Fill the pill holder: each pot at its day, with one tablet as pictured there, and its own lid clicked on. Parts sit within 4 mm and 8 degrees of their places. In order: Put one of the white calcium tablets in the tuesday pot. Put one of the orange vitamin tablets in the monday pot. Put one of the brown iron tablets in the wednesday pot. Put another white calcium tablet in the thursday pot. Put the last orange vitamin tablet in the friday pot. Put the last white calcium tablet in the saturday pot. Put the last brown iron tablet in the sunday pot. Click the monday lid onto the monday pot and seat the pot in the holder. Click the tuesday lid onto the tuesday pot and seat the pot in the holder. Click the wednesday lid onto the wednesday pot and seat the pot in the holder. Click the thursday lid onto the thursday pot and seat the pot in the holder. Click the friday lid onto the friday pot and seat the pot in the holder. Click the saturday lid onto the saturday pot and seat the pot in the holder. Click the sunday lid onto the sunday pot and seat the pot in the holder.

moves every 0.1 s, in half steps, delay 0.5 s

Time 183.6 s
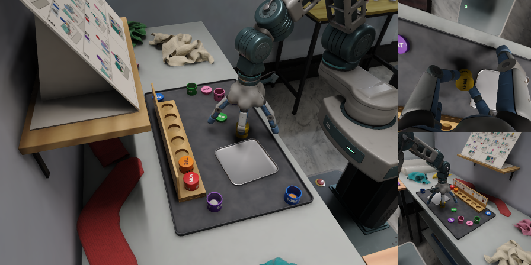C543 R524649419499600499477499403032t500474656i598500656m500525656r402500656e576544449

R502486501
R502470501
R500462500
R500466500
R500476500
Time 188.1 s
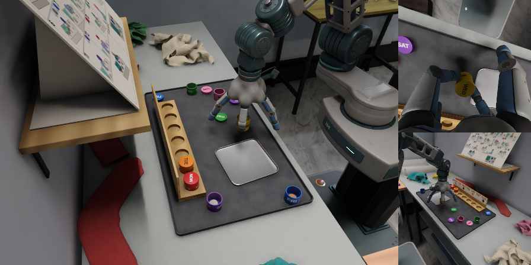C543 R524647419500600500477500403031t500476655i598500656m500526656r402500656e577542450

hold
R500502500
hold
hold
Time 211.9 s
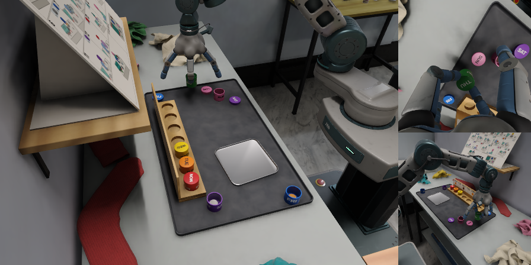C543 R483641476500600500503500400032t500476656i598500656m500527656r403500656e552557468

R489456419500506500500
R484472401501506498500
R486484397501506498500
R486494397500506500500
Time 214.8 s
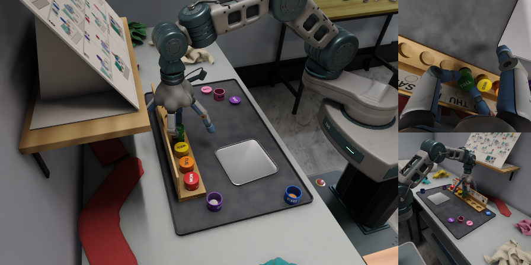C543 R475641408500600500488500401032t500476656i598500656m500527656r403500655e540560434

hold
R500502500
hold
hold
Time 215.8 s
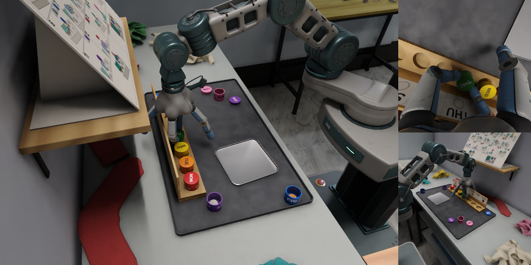C543 R475647408500600500488500401032t500476656i598500656m500527656r403500655e539562434

hold
R499496502
R499482502500502500500t500498501i510500495r490500495
R500464500500506500500t500497501i516500490m500501500r486500492
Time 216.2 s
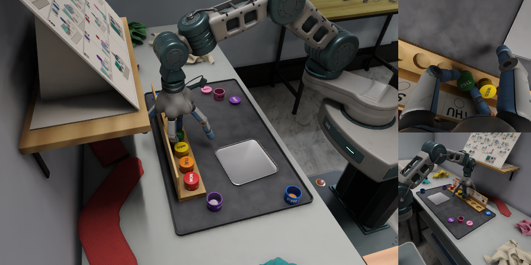C543 R475647408500600500487500401038t500473656i598500656m500530657r403500655e539562434

R500436500500516500500i516500490r486500492
R498414504500526500500i512500491m500502501r488500492e509482504
R493418519501530498500t500499501i509500493r489500492
R487438540501530498500t500499501i507500494r491500493
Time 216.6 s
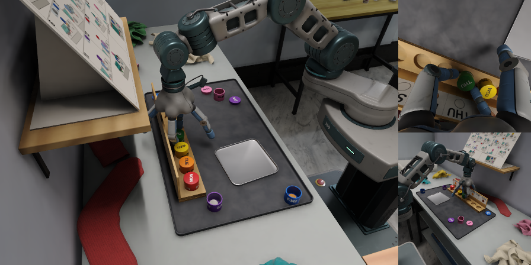C543 R475646408500600500487500401043t500470656i599500655m500532657r401500655e539562434

R475466568501532498500i505500496r494500494
R467488591500532500500t500499500i504500497
R461500601500530500500r498500498
R462502604500524500500
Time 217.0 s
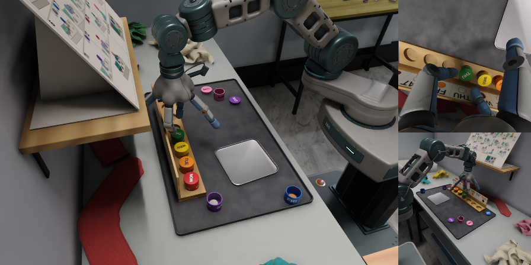C543 R474634408500600500477499403047t500467657i616500645m500533657r386500647e541558435

R463500602r499500499
R463500602502504501500e469536536
R462500599e466540532
R462504599e463534526
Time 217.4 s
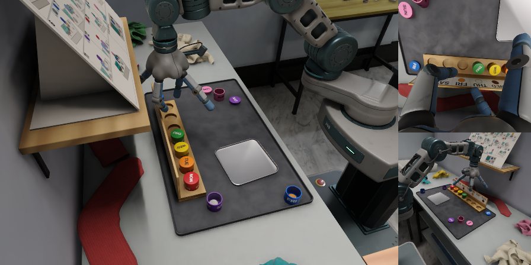C543 R470625422500600500455500411049t500466658i623500639m500534658r377500640e539558440

R465512590
R470528574
R482558545e485514504
R494582517e497500501
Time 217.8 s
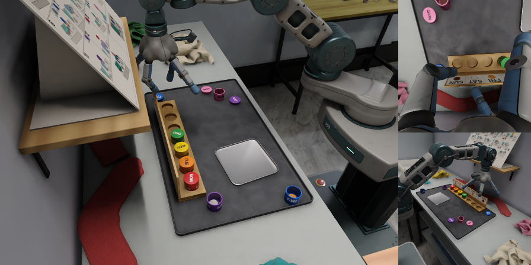C543 R461625444500600500445500416050t500465658i624500638m500534658r376500639e533563448

R500574500e503498499
R500552500e502502501
R500532500e500500500
R499516497
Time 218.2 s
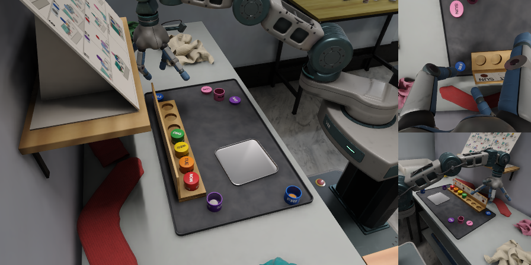C543 R454628463501600500445500416050t500465658i624500638m500534658r376500638e525572454

R499504497
hold
hold
R500516500
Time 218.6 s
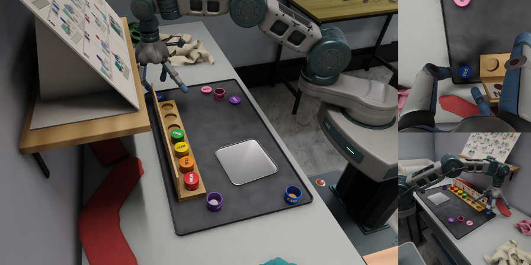C543 R453642465500600500445500416050t500465658i624500638m500534658r376500638e524573455

R500532500
R500544500
R500544500
R500532500
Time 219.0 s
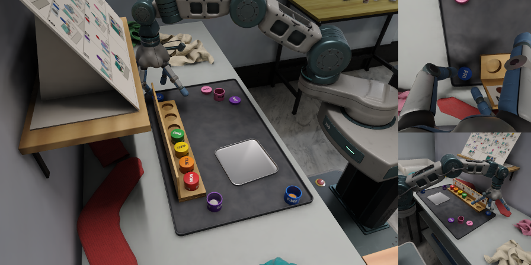C543 R453644465500600500445500416050t500465658i624500638m500534658r376500638e524572454

R500516500
hold
R502502501
hold
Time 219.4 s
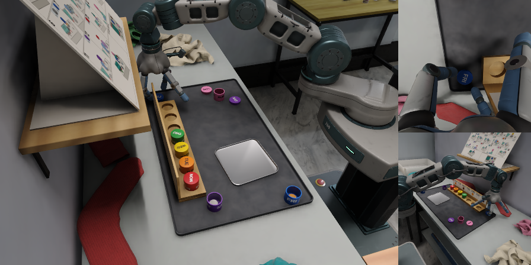C543 R453651465500600500445500416050t500465658i624500638m500534658r376500638e524574455

R500500500
hold
Rt500505500m500495500
R500502500
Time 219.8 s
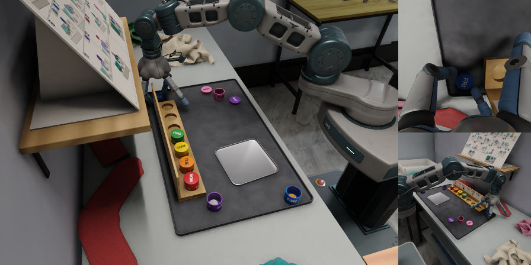C543 R453655465500600500445500416050t500465658i624500638m500534658r376500638e523575455

Rt500505500m500494500
Rt500505500m500494500
Rt500505500m500495500
Rt500505500m500494500
R500492500t500508496i499500501m500486494r501500501
R500478500t500517491i496500504m500473485r504500504
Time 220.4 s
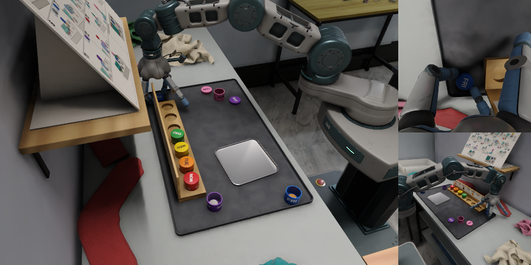C543 R453655465500600500445500416042t500470658i624500638m500530658r376500638e523575455

R500454500t500524486i493500506m500463476r507500506
R500432500i493500506r507500506
R500412500t500523488i493500506r507500506
R501398498i493500505m500464477r507500505
R513404487i493500505r506500505
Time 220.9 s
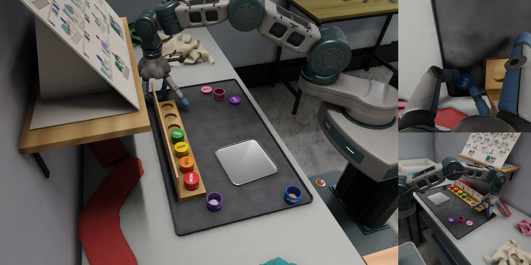C543 R453655465500600500445500416034t500473658i624500638m500527659r376500639e523575455

R531430464i494500504r505500504
R552460441i493500505r506500504
R568484426i494500504r502500501e570430485
R576496417
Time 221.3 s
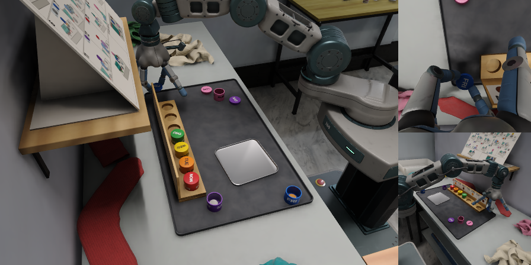C543 R453641465500600500445500416032t500475656i617500645m500525657r384500645e524571454

R579500416i500500499r502500501
R576500413498496499500i501500499r504500503
R576500415498494499500i499500501r505500503
R576500417499494497500i495500503r503500501
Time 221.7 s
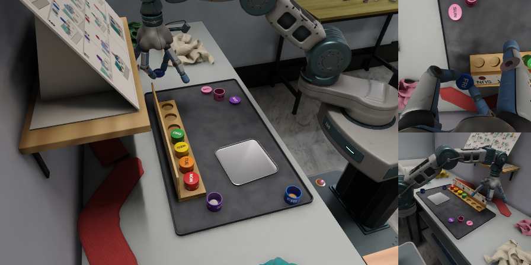C543 R459626458500600500445500416032t500475656i609500650m500525657r391500650e531561450

R576500415499494497500i496500502r499500499
R576500415499492497500i501500499r501500500
R576498415498492499500i500500499r504500502
R576498415498492499500t500522489i498500501
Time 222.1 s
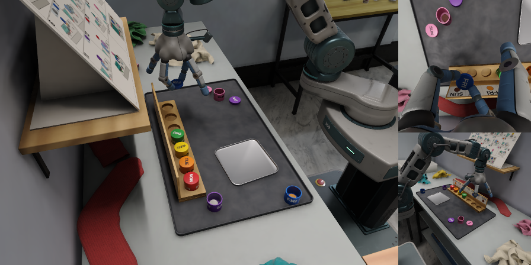C543 R475626440499600501446500416032t500475656i606500652m500525657r393500652e547548446

R576500415499494497500i496500502r505500502
R576500415499494497500i495500502m500463477
R575500416499492497500
R575500416498492499500
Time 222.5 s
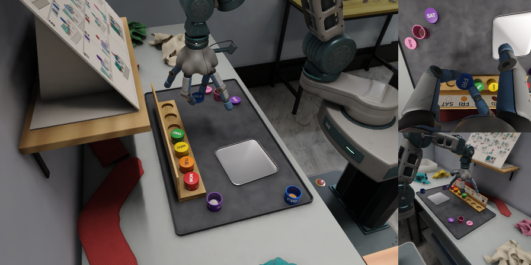C543 R491626423499600501450500413032t500475656i602500654m500525657r396500653e559542442

R576500415500494500500
R576500415501494498500
R576500415499492497500
R575500416498492499500
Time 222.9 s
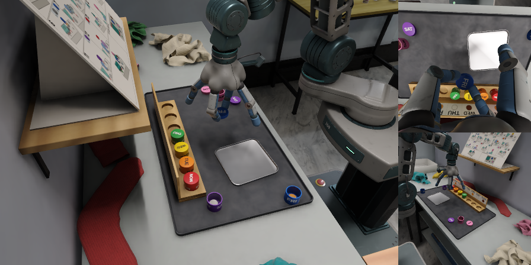C543 R508625405499600500454500411032t500475656i600500655m500525657r401500655e568538438

R575500416498492499500
R575500416499494497500
R575500416501494498500
R560520432500494500500
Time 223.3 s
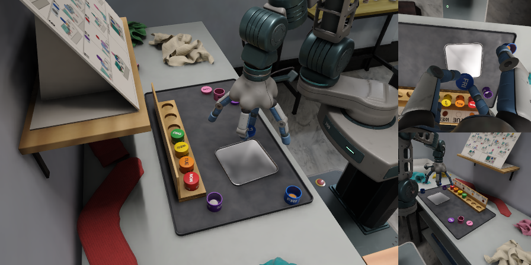C543 R524625387499600501458500409032t500475656i597500655m500525657r402500655e573537434

R539556457498492499500
R518576482e485512466
R504568496498496499500e486514475
R499548502
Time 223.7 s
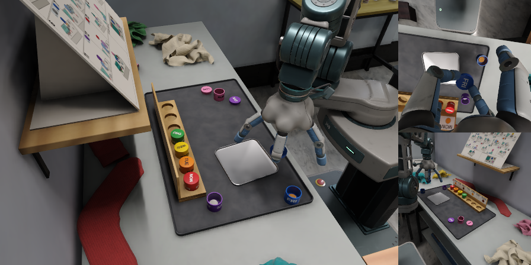C543 R540626369500600500463500407032t500475656i597500655m500525657r402500655e574537428

R497528501
R498512499
R499504502
hold
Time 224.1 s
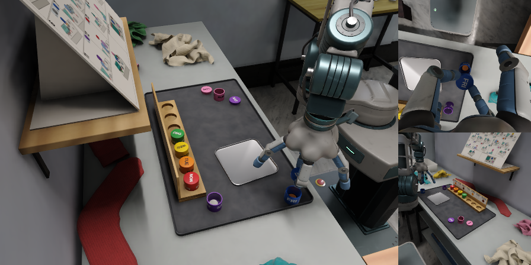C543 R550635358500600500468500405032t500475656i598500655m500525657r402500655e573538419

hold
hold
R500508500
R499518502m500463476r501500501
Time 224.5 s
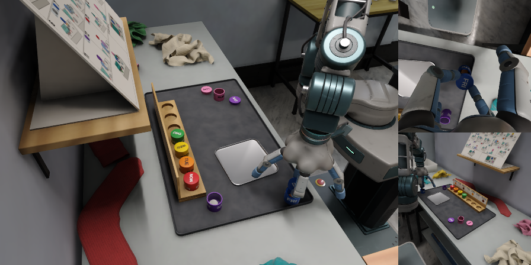C543 R550642358500600500468500405032t500475656i598500655m500525657r402500655e571539416

R501522503
R499518502
R500516500
R500514500
R500514500
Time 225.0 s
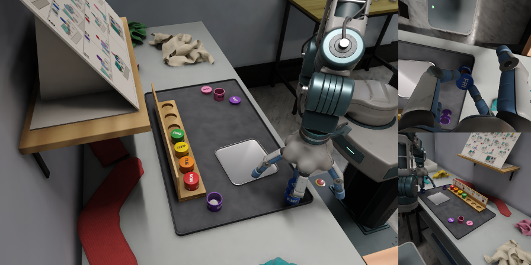C543 R550643358500600500468500405032t500475656i598500655m500525657r402500655e571539416

R500514500
R500518500
R502524501
R501526503t500524488m500465479
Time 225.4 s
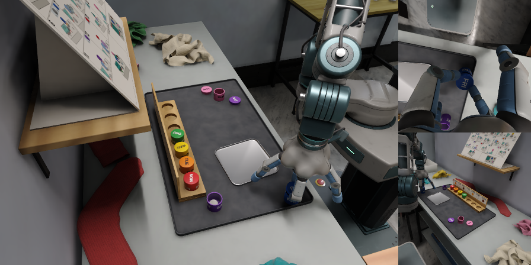C543 R549647359500600500468500405032t500475656i598500655m500525657r403500656e570540414

R501526503
hold
hold
R499512502
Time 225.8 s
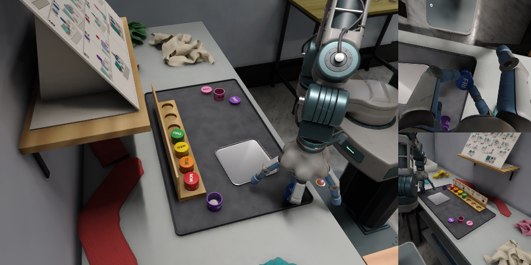C543 R549649358500600499468499405032t500474656i598500655m500525657r403500656e570540413

R499500502
R500484500
R500470500
R500462500
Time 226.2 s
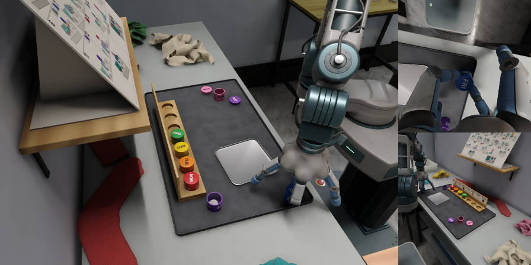C543 R550650359500600499468499405032t500474656i598500655m500525657r403500656e570541412

R499466502
R500476500m500463477
R500486500
hold
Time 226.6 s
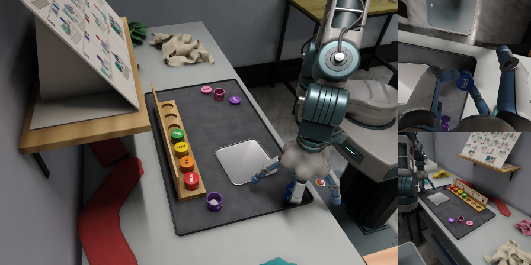C543 R550648359500600500469500405032t500474656i598500655m500526657r403500656e570540413

R500498500
hold
hold
R500486500
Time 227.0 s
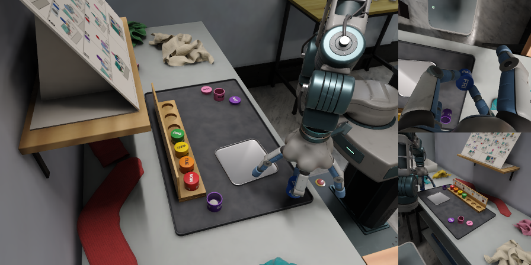C543 R550641359500600500468500405032t500474656i598500655m500526657r403500656e572539417

R496470503
R486452511500498500500
R472442522500496500500
R448446541500494500500
R429458559500494500500
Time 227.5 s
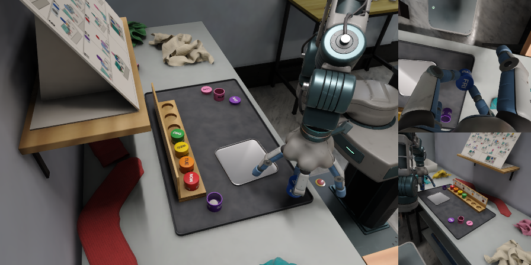C543 R550641359500600500468500405032t500474656i598500655m500526657r403500656e572539417

R417476568502494501500
R413488568502494501500
R411498568500494500500
R412500570500494500500
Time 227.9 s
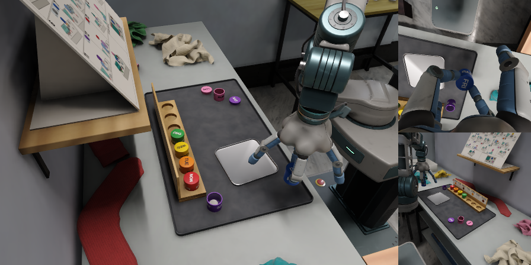C543 R545630362500600499470499404032t500474656i598500655m500526657r403500656e573538422

R412500570502494501500
R412500570502494501500
R412502570
R412500570499496502500
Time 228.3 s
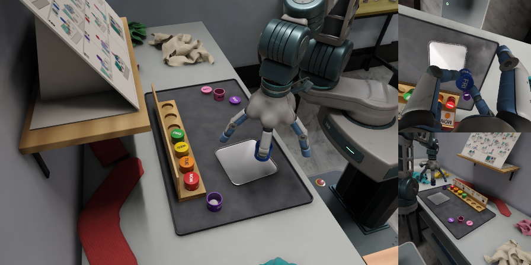C543 R528625376500600500475500403032t500475656i598500655m500526657r403500656e572537429

R412500570501494503500
R413500568501494503500
R413504568501494503500
R413510568499494502500e441534516
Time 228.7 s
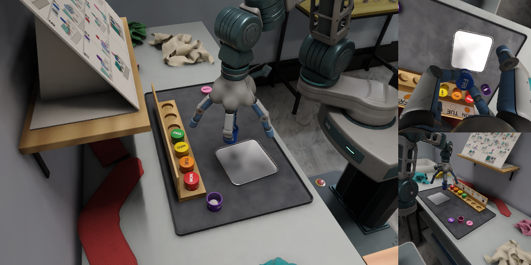C543 R509625391501600500479500402032t500475656i598500655m500526657r403500656e565539431

R416524566500494500500e438540516
R424536559502494501500
R449544540
R472544520501498503500
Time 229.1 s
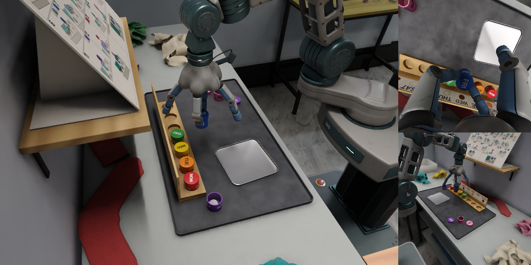C543 R490625406501600500483500401032t500475656i598500655m500526657r403500656e556543433

R489530508
R497516501
R501506498
R501502498
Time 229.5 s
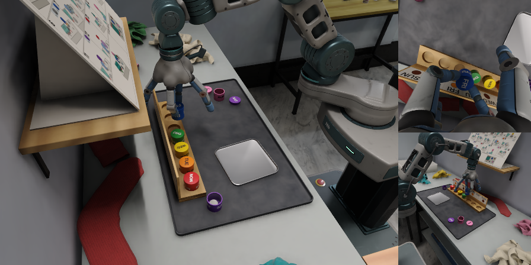C543 R473631419501600500488500401032t500475656i598500655m500526657r403500656e542551436

hold
hold
hold
R500508500
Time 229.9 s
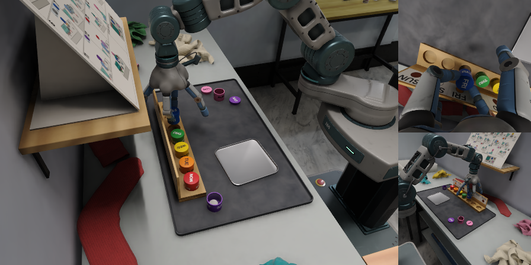C543 R471637421501600500489500401032t500475656i598500655m500526657r403500656e539554436

R500518500
R501526498t500522489
R501526498
R500522500
R498520499
R500518500
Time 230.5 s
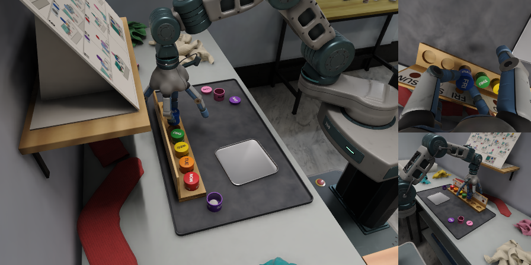C543 R471638421500600500488500401032t500475656i598500655m500526657r403500656e539554436

R500516500
R500514500
R500512500
hold
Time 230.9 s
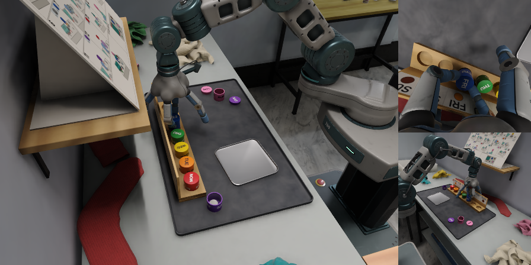C543 R471643421500600500488500401032t500474656i598500655m500526657r403500656e538555436

hold
hold
Rt500512495m500480490
R500500500500502500500t500501500m500501500
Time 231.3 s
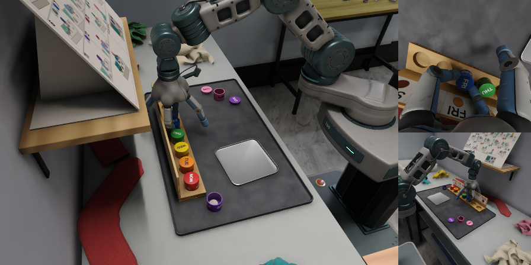C543 R471647421500600500488500401032t500474656i598500655m500526657r403500656e537556435

Rt500498500m500502500
Rt500496500m500504500
Rt500496500
Ri502500499m500504500r498500499
R500500500t500499500
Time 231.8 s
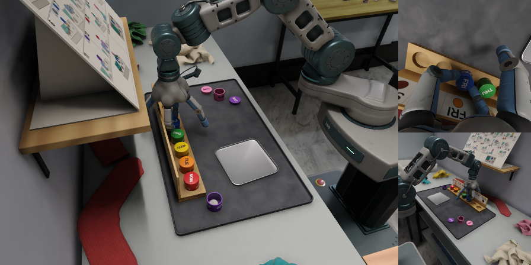C543 R471647421500600500488500401033t500474656i598500655m500526657r403500656e536556436

R500496500t500501500
R500482500m500502500
R502462501
R506432505
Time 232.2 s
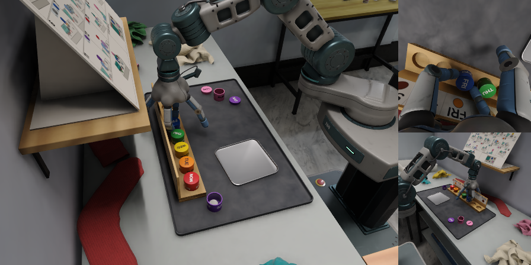C543 R471647421500600500488500401041t500470657i598500655m500530657r403500656e537556436

R516414512t500499500i506500497r494500497
R539418530t500498501i515500491r485500491
R563438549t500497501i518500489r483500489
R581466562500502500500i516500489r486500490
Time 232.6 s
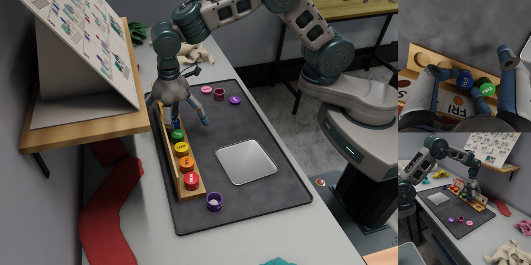C543 R471644421500600500488500401043t500470657i599500655m500533657r401500655e537556436

R588488566i512500491r488500491
R590498567
R589500568499500497500r494500495e580478551
R589500568i502500498r497500497e581482549
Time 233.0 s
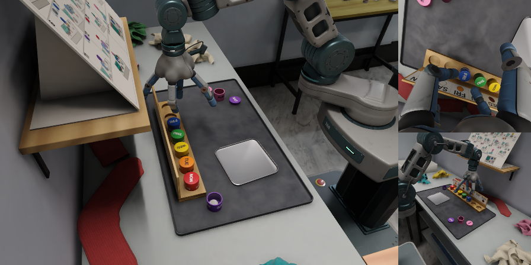C543 R477628425500600500488500401045t500469657i608500650m500533657r393500651e544549438

R589502568
R587510563501502498500i501500499
R584526561
R565554550
